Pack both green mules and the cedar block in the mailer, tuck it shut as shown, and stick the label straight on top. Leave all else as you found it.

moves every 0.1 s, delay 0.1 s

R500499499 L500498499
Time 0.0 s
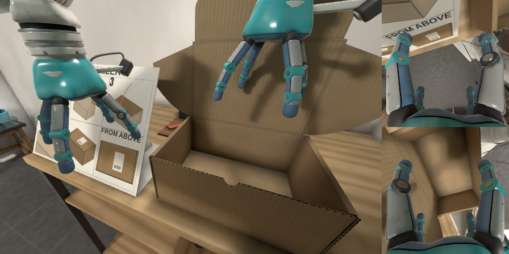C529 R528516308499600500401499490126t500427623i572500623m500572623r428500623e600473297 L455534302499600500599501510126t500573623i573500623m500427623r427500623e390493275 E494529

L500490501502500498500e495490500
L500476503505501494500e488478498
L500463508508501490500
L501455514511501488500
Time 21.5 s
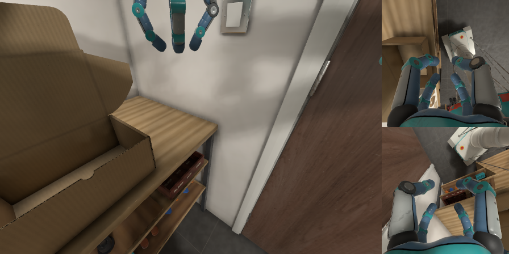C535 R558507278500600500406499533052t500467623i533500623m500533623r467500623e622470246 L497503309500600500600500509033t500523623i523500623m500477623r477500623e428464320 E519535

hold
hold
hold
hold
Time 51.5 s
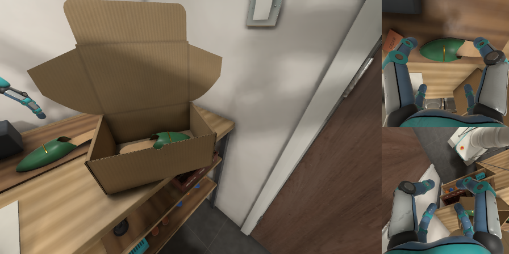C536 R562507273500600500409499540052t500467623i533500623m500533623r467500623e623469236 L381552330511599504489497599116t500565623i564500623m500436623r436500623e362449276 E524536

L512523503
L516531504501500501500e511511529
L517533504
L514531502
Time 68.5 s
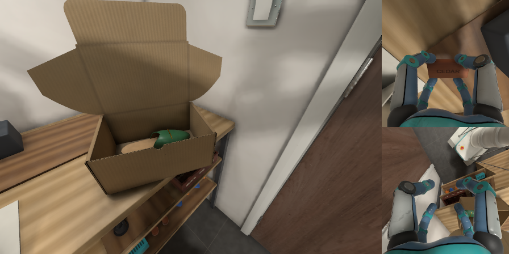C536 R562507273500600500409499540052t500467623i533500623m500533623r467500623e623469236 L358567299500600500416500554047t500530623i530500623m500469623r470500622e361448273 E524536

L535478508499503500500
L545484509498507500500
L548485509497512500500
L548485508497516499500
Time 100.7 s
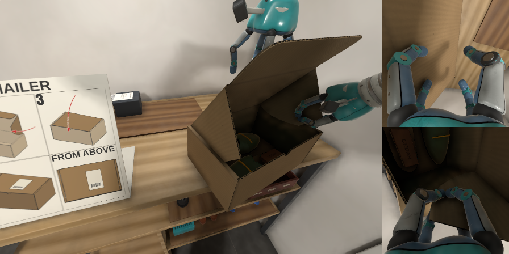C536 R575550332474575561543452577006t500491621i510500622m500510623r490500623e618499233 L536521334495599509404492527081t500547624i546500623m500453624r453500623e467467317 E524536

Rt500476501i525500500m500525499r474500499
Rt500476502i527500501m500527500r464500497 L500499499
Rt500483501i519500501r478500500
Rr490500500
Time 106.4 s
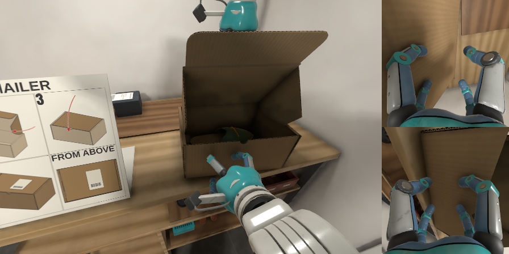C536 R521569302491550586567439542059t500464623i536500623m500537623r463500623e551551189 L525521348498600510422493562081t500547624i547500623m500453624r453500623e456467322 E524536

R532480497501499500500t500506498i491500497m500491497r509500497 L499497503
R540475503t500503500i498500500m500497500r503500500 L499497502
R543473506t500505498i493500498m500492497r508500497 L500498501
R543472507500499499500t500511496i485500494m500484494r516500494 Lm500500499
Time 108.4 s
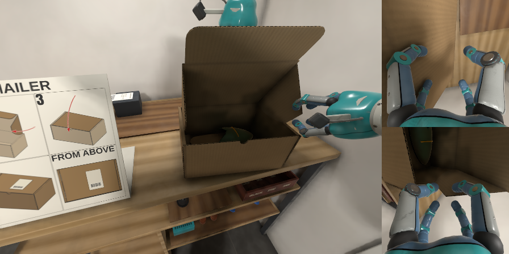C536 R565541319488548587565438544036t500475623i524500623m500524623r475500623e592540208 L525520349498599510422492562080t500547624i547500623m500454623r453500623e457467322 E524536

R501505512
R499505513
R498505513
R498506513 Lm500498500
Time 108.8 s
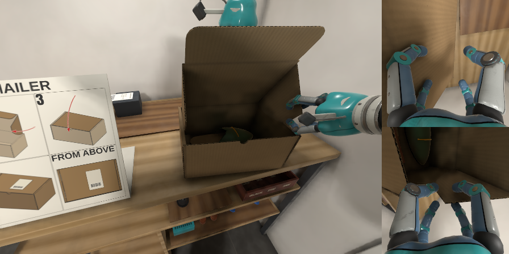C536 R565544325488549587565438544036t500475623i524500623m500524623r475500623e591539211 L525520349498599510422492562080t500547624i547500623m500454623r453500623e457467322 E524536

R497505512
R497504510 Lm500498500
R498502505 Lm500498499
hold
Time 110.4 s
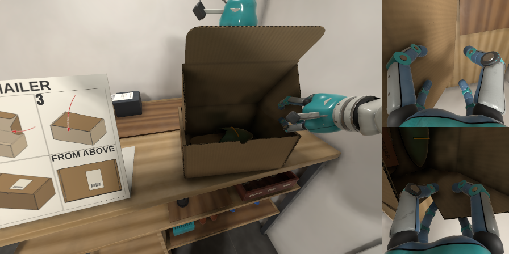C536 R565547331488549587565438544032t500477623i523500623m500523623r477500623e589539216 L525520349498599510422493562081t500547624i547500623m500453623r453500623e457467322 E524536

Rt500505500i495500500m500495500r505500500
Rt500505500m500495500r505500500
Rt500505500i495500500m500495500r505500500
Rt500505500i495500500m500495500r505500500
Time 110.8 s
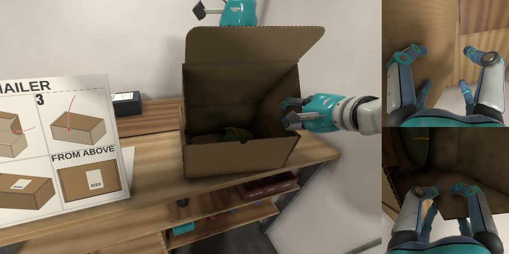C536 R565547331488549587565438544022t500483623i519500623m500518623r482500623e589539216 L525520349498600510422493562081t500547624i547500623m500453623r453500623e457467322 E524536

Rt500505500i495500500m500495500r505500500
Rt500505500i495500500m500495500r505500500
Rt500505500i495500500m500495500r505500500
Rt500500499i495500500m500495500r506500500
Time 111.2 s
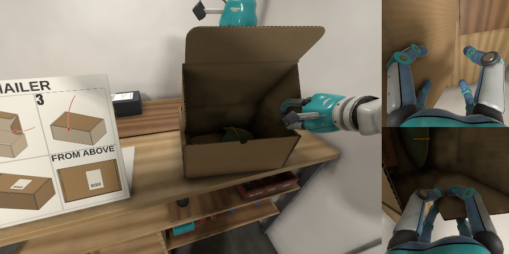C536 R565547331488549587565438544012t500488624i514500623m500513623r487500623e589539216 L525520349498600510422493562081t500547624i547500623m500453624r453500623e457467322 E524536

Ri495500500m500495500r506500500
Rm500494500r506500500
Rt500501500i498500499m500497499r502500499 Lm500498500
Rt500508496i487500492m500488492r513500492 Lm500498500
Rt500516491i476500483m500478483r523500482 Lm500498499
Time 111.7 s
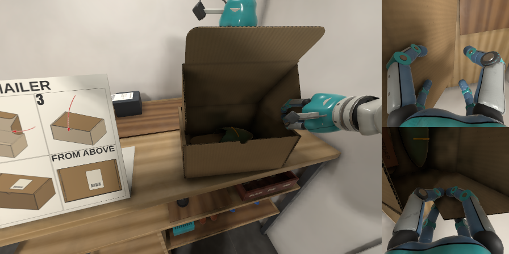C536 R565547331488549587565438544006t500489623i510500624m500508624r492500624e589539216 L525520349498600510422493562081t500547624i547500623m500453624r453500623e457467322 E524536

Rt500521485i469500475m500470475r531500474
Rt500519487m500472477r529500476
Rt500517489i473500480m500474480r526500479
Rt500512493i479500486m500480487r521500486
hold
Rm500480486r521500485
L500497499t500504500i504500500m500495500r496500500
L502491501t500509500i509500500m500488500r491500500
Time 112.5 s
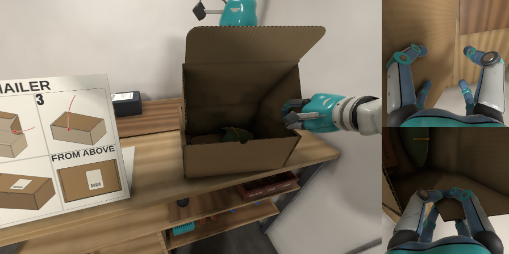C536 R565547331488549587565438544002t500491622i509500622m500507622r493500623e589539216 L525520349498599510422492562082t500547624i547500623m500452623r453500623e457467322 E524536

L504484502m500487500
L509480500m500494500
L514479496m500500501
L518478492501500500500m500503501
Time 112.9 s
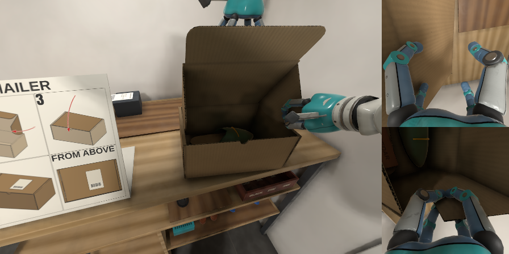C536 R565547331488549587565438544002t500491622i509500622m500507622r493500623e589539216 L528514350498600510422493562101t500556624i555500623m500441623r445500624e459464321 E524536

L519479491m500502500
L519480491501499500500
L519479491
L519479490501499500500
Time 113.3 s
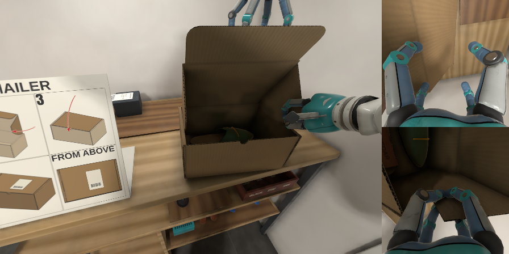C536 R565547331488549587565438544002t500491622i509500622m500507622r493500623e589539216 L535506347498599511422492562099t500556624i556500623m500444623r445500623e468459317 E524536

L519481490
Rt500513492i479501486r521501485 L515487490
Ri479501486r521501485 L509493490
Ri479501486r521501485 L504497493
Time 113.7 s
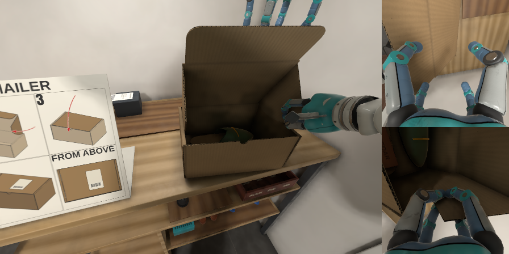C536 R565547331488548587565438544002t500491622i509500622m500507622r493500623e589539216 L543499342498599512421491561099t500556624i556500623m500444623r445500623e477455311 E524536

Ri479502486r521502485
Ri479502486r521502485
Ri479502486r521502485
Ri479502486r521502485
Ri479502486r521502485 L500500496501499500500
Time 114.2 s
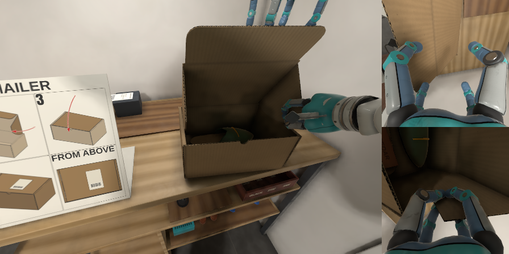C536 R565547331488549587565438544002t500491622i509500622m500507622r493500623e589539216 L544499341498599512421491561099t500556624i556500623m500444623r445500623e478455310 E524536

Ri479502486r521502485 L500502492501499499500
Ri479502486r521502485 L500503491
Ri479502486r521502485 L500504492
Ri479502486r521502485 L501505492
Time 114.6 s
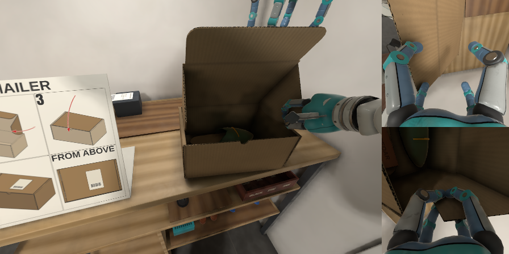C536 R565547331488549587565438544002t500491622i509500622m500507622r493500623e589539216 L544500339499599513421491560099t500556624i555500623m500444623r445500623e476455311 E524536

Rt500514491i479502486r521502485 L501506491
Ri479502486r521502485 L501507492
Ri479502486r521502485 L501508492i502500500
Ri479502486r521502485 L501509493
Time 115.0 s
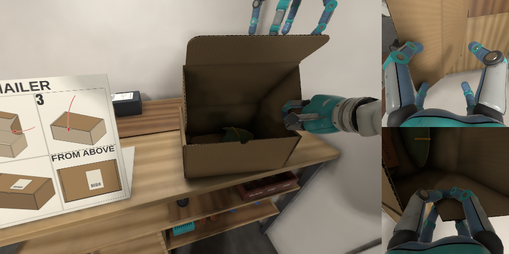C536 R565548330488549586565438544002t500491622i508500622m500507622r493500623e589539216 L545503336499599512421491560099t500556624i555500623m500444623r445500623e476457312 E524536

Rt500516490i477502484m500478484r524502483 L500509493
Rt500518488i474502481m500475481r526502480 L500511494i503500500
Rt500519486i472502478m500473478r529502477 L500512495
Ri472502478r529502477 L500512495
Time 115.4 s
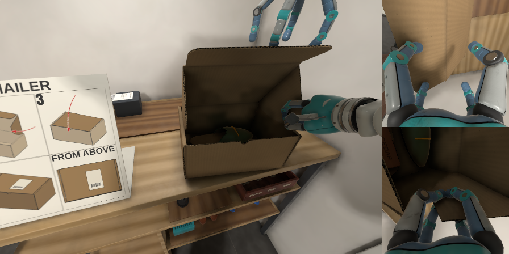C536 R565548331488549586565438544002t500492622i508500622m500507622r493500623e589539216 L545506334499599512421492560099t500556624i555500623m500444623r445500623e475458312 E524536

Ri472503478r529502477 L500511496i503500500
Ri472503479r528503477 L500508497
Ri472503478m499473479r528503477
Ri472503478r528503477
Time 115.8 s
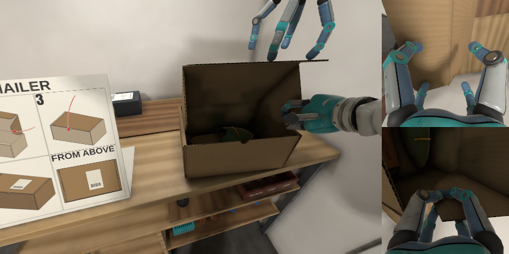C536 R565548331488549587565438544001t500492621i508500622m500507622r493500623e589539216 L545510333499599512421492560099t500556624i555500623m500444623r445500623e475460313 E524536

Ri472503478r528503477
Ri472503478r528503477
Ri472503478r528503477 L500504498i504500500
Ri472503478r528503477 L500508497
Ri472503478r528503477 L500510497m500499501
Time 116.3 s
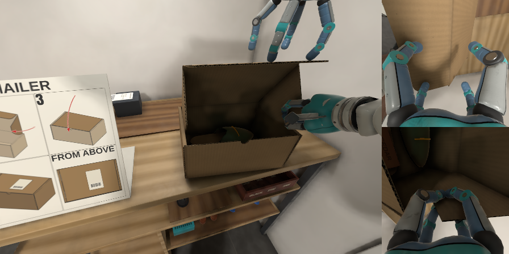C536 R565547331488549587565438544001t500492621i508500622m500507622r493500623e589539216 L545510333499599512421492560099t500556624i556500623m500444623r445500623e475460313 E524536

Rt500517488i475503482m499476482r526503481 L499510498
Rt500519486i472503478m499473478r528503477 L499510499
Ri472503478r529503476 L499510500500500500500
Ri472503478m499473479r529503477 L499510500498500500500
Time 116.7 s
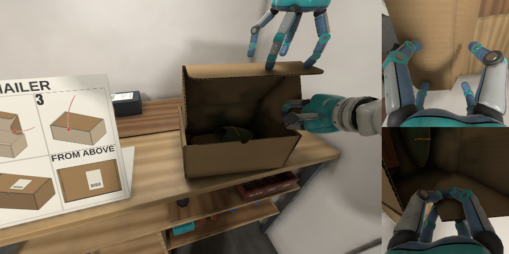C536 R565547331488549587565438544001t500492621i508500622m500507622r493500623e589539216 L545514332499599512421492560099t500556624i557500623m500444624r445500623e474462313 E524536

Ri472503478m499473479r528503477 L499511500497500501500m500499500
Ri472503478m499473479r528503477 L499511501497500501500i500500501
Rt500517488i474504481m499475481r526504480 L499510501498500501500i498500501
Rt500513491i480504486m499481487r520504486 L499507501499500500500i497500500
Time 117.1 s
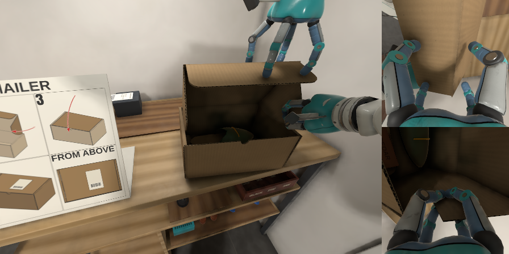C536 R565547331488549587565438544001t500492621i508500622m500507622r493500623e589539216 L545518333500600507420495560100t500556624i559500623m500443623r445500623e475465313 E524536

Ri480504486m499481487r520504486
Ri480504486m499481487r521504485 Li497500500m500501500
Ri480504487m499479486r521504485 L499501499i496500500
Ri480504487m499479485r521504485
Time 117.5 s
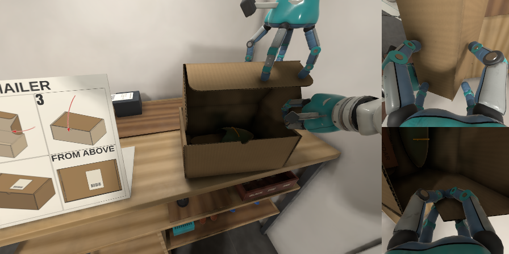C536 R565547331488549587565438544002t500492621i508500622m500507622r493500623e589539216 L545519333500600506420496560100t500556624i558500623m500443623r445500623e475466313 E524536

Ri480504487m499479485r521504485 Li496500500m500502500
Ri480504487m499479485r521504485 L499504501499500501500
Ri480504487m499479485r521504485 L499508503497500500500i495500501
Rt500514491i478504486m499478484r523504484 L499510505495500500500
Ri480504487m499479485r521504485 L498510506494501500500
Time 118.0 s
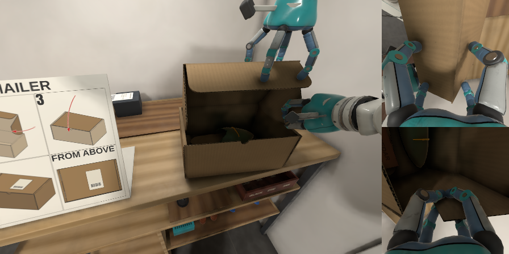C536 R565547331488548587565438544002t500492621i508500622m500507622r493500623e589539216 L545521334500600503420498560100t500556624i557500623m500443623r445500623e475467313 E524536

Ri480505487m499479485r521504485 L498510506494501500500m500503501
Ri479505485m499478484r523505484 L498509506494500500500i496500501
Rt500513491i480505486m499479485r521505485 L498506504i496500501
Rt500514491i479505486m499477484r523505484 L499503501499500500500m500503500
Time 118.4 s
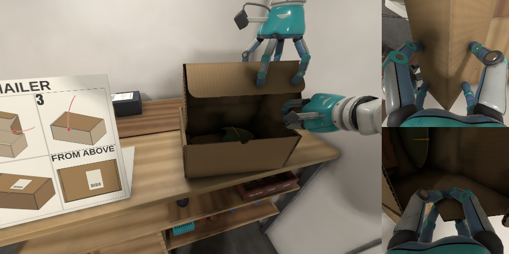C536 R565547331488548587565438544002t500492621i508500623m500507622r493500623e589539216 L545524336500600493421504561100t500556624i556500623m500443623r444500623e478470311 E524536

Ri480505487m499478485r522505485 Lt500499499
Rt500515490i477505484m499476482r524505482 Li496500500m500503500
Rt500511494i484502490m499482489r518502489 Lt500498499i495500500m500505500r503500500
Rt500504498i493502497m500493496r507502496 Lt500493501i489500501m500511501r510500501
Rt500499500i501500500m500501500r499500500 Li490500501
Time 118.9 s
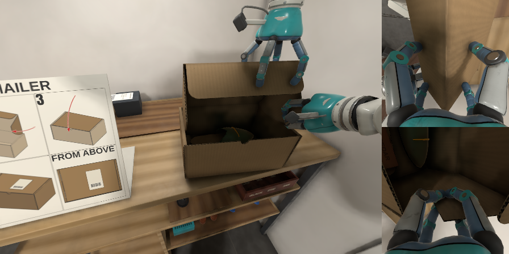C536 R565547331488548587565438544002t500492621i508500623m500507622r493500623e589539216 L545525336500600492421505561099t500556623i556500623m500444623r444500623e479471310 E524536

Rt500498500i502500500m500502500r498500500
Rt500497499i503500499m500503499r497500499 Lr509500500
Rt500496499i504500499m500504499r497500499 Li494500500m500506500
Rt500492501i508500500m500509500r490500500
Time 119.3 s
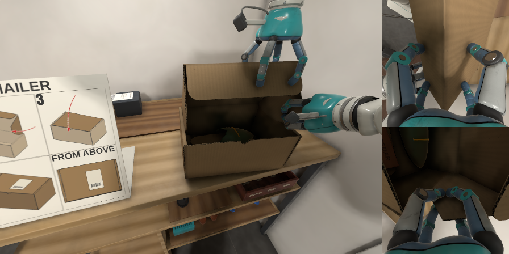C536 R565547331488549587565438544007t500489622i510500623m500509623r491500623e589539216 L545525336500600492421505561092t500553624i552500624m500448624r447500624e479471311 E524536

Rm500510500r491500500
Rt500497502m500506501r494500501
hold
Rt500501500
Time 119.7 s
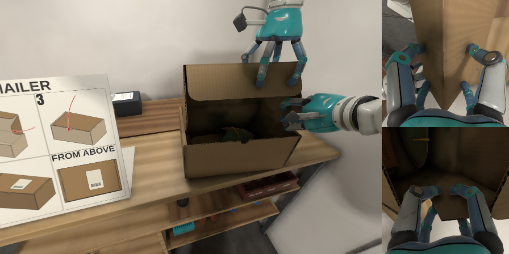C536 R565547331488548587565438544023t500482623i518500623m500518622r482500623e589539216 L545525336500600492421505561091t500552624i551500624m500449623r448500623e479471311 E524536

Rt500499500 Lm499505500
R500498499t500499500 Lm499505500
R501498491 Lm499505500
R503497481 Lm499505500
R506496475 Lm499505500
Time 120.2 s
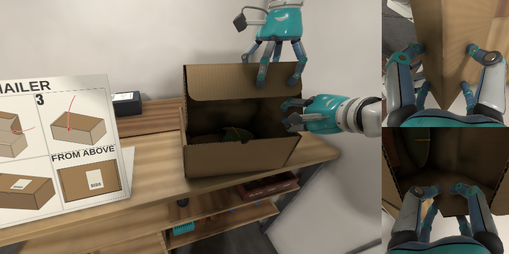C536 R565547328488549587565438544023t500482623i519500623m500518623r482500624e589539215 L545525336500600492421505561090t500552624i551500624m500449623r448500623e479471310 E524536

R508495475 Lm499505500
R516495480 Lm499505500
R525494485 L499501500m499505500
R536491491i496500499e528488487 L499508497503500500500m499505500
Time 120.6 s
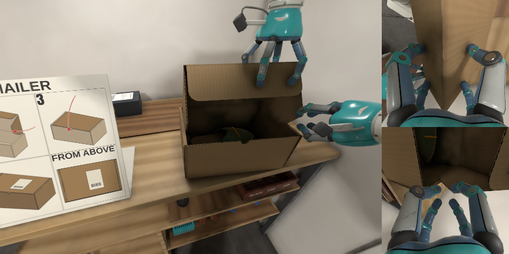C536 R570545319488549587565438544023t500482623i524500625m500518623r482500624e593540206 L545525336501600492421505561088t500551624i550500624m500450623r449500623e479471311 E524536

R545490495500501500500i492500498e532483490 L499516493507499501500i496501500m499503500r507501500
R543488502 L499519492510500501500m500503500r505500500
R539486508i499500500 L499518492510500501500
R531488508 L499518493510500502500
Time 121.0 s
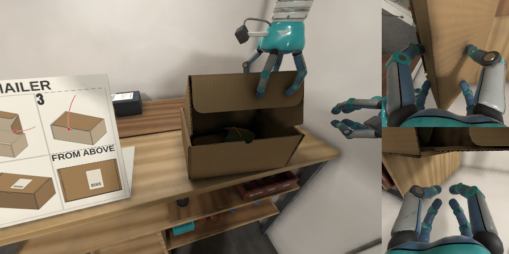C536 R588541318488548587565438544024t500482623i518500623m500518623r482500624e606534202 L545530334500600504420498560085t500550624i550500624m500451623r450500623e476472313 E524536

R523491506 L499517493511500502500r503500501
R512495503 L499516492511500502500
L499515493511500502500
R500499500 L499515494511501502500
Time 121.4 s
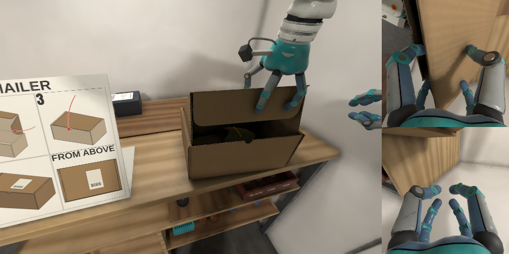C536 R596538320488548587565438544024t500482623i518500623m500518623r482500624e611528204 L546537330498598520420486559085t500550624i550500623m500451623r450500623e475474313 E524536

L499516495510501502500
L500516495510500502500
L500516495511500502500
L499515496510500502500
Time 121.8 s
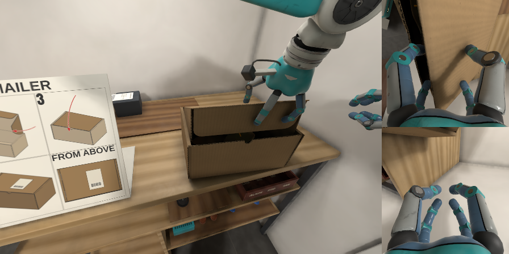C536 R596538320488548587565438544024t500482623i518500623m500518623r482500624e612528204 L546543328496593536421475556085t500550624i550500623m500451623r450500624e478476311 E524536

L499513497508500502500
L499508499505500501500
Lr504500500
hold
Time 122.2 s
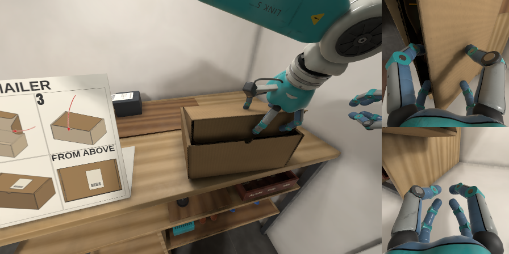C536 R596538320488548587565438544024t500482623i518500623m500518623r482500624e611528204 L546547327495589545421468553086t500550624i550500623m500451623r450500624e480477309 E524536

hold
hold
hold
R499500500
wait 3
L499500501496500500500i498500500m500502500r502500500
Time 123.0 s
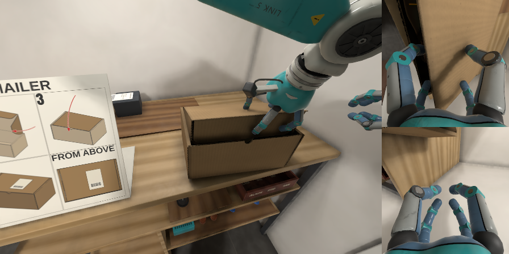C536 R596538320488548587565438544024t500482623i518500623m500518623r482500624e611528204 L546547327495589545421468553086t500550624i550500623m500451623r450500623e480477309 E524536

L499500501492499500500i499500500m500501500r501500500
L499501501490499500500t500502500i501500500m500499500r499500500
L499501501490499499500t500503500i503500500m500497500r497500500
L499501501490499499500t500504500i503500500m500497500r497500500
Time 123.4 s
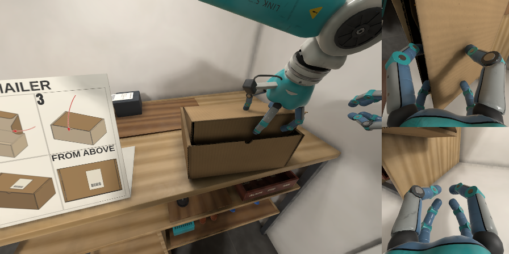C536 R596538320488548587565438544024t500482623i518500623m500518623r482500624e611528204 L546547326495593537421473555087t500550624i551500623m500449623r449500623e480478309 E524536

L499502501489499499500m500499500
L499502500489499499500t500502500r499500501
L498502500489500499500
L499503500489500499500t500501500m500504500
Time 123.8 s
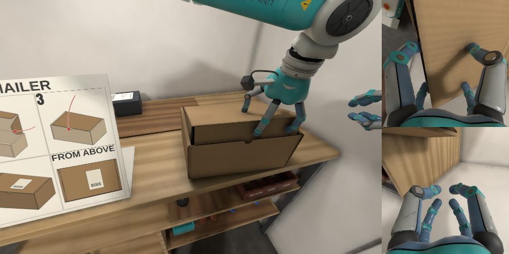C536 R596538320488549587565438544024t500482623i518500623m500518623r482500624e611528204 L546548325496597523420483557097t500554624i556500623m500444623r445500623e478480310 E524536

L499504500489500499500i498500500
L499504499490500499500
L499505499490500498500i498500500m500503500
L500507499489500498500t500499500r502500500
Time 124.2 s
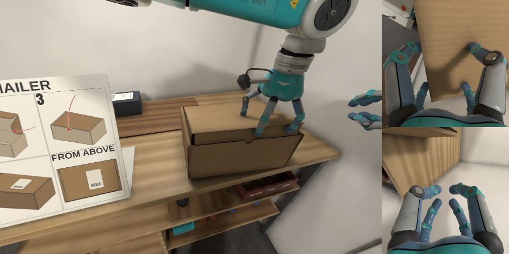C536 R596538320488549587565438544024t500482623i518500623m500518623r482500624e611528203 L546549325498600508419494559096t500555624i555500623m500446623r444500623e477482311 E524536

L500508499489500499500m500504501r503500501
L500510499490500499500m500503501r503500500
L499510499492500499500m500500501
L499507498i501500500m500498500r504500500
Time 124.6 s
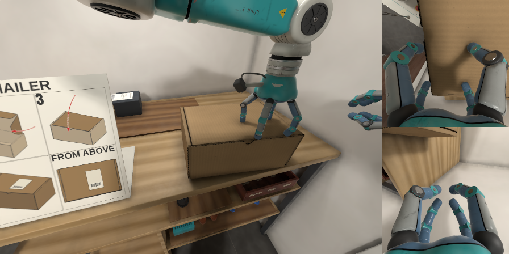C536 R596538320488549587565438544024t500482623i518500623m500518623r482500624e611528203 L546553324501600493419505559092t500554624i553500623m500449624r444500624e477486309 E524536

L499502498
L499488498r504500501
L499471498
L499459500m500498500r501500500
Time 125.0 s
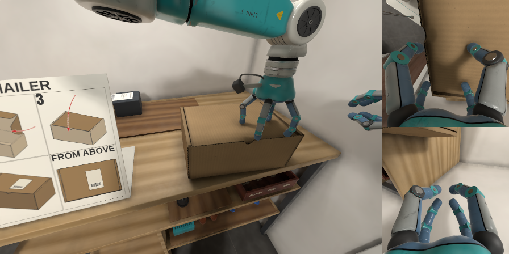C536 R596538320488549587565438544024t500482623i518500623m500518623r482500624e611528203 L546552324501599490419507559094t500554624i554500623m500447624r446500623e477485309 E524536

L499460499t500501500r499500500
L500475499r498500500
hold
hold
